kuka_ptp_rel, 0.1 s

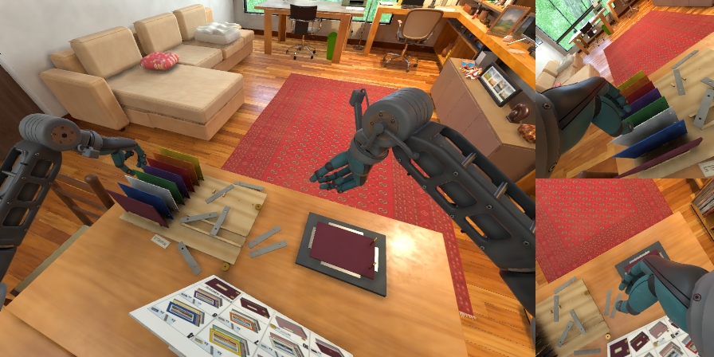R joints 89 18 -69 78 -96 96 -59, 580 26 297, -18 69 -70, 45 -58 -68, 22, tips 15 28 125, 23 65 125, 6 65 125, -10 40 66. L joints 9 65 19 95 66 -83 -2, 501 581 210, -3 1 -100, -100 -2 3, 20, tips 15 -29 124, 24 -64 126, 6 -64 126, -10 -40 66. Torso joints 306. Base. Camera 233 28 669, 62 24 -75, 36 -93 0

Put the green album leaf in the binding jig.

R: PTP_REL {A1 -0.38, A2 0.03, A3 0.37, A4 -0.02, A5 0.84, A6 0.31, A7 3.03}
R: GRIP(21.5)
L: PTP_REL {A1 1.66, A2 0.17, A3 -1.98, A4 -1.27, A5 -0.10, A6 0.57, A7 -0.12}
L: GRIP(20.3)
